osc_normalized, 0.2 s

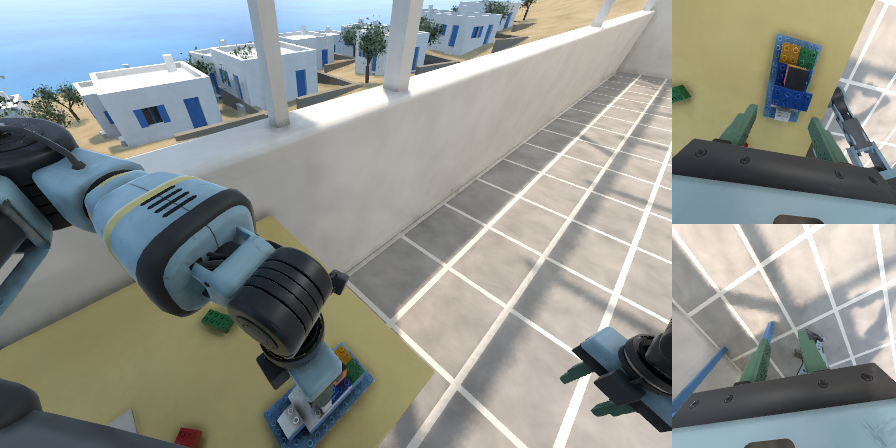R 388 -372 75, 1 0 -100, -81 -58 -1, 39. L 313 79 152, 0 -1 -100, -62 -79 1, 72. Base. Head 10 44. Camera 206 14 565, 71 13 -69, 18 -98 0

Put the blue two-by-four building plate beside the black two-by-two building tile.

[0.000, 0.000, 0.000, 0.000, 0.000, 0.000, 0.29, 0.032, 0.211, 0.167, 0.011, 0.002, 0.002, -0.31, 0.000, 0.000, 0.000, 0.000, 0.000]
